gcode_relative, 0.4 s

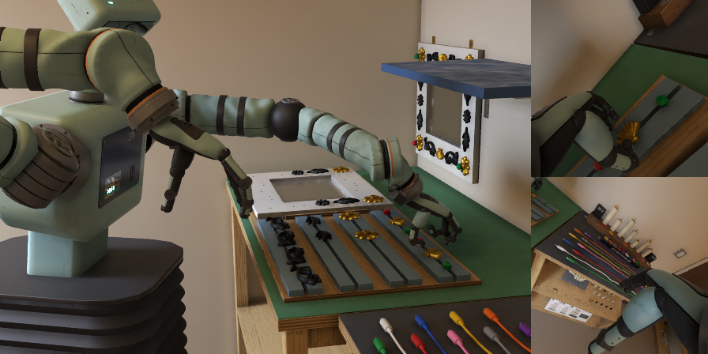R 398 -395 263, 0 0 -100, 100 0 0, 81, tips 13 -10 103, 18 89 104, 3 90 105. L 689 109 38, 0 0 -100, -94 -35 0, 22, tips 13 -15 91, 14 -63 92, 5 -36 62. Base. Camera 638 -1148 495, -21 95 -24, 98 21 -3

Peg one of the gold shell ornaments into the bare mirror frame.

T1 G91 G1 X-0.1 Y0.1 Z0.1
T2 G91 G1 X-0.1 Y-0.8 Z-7.0 A0.0 B0.0 C0.0 S22.2
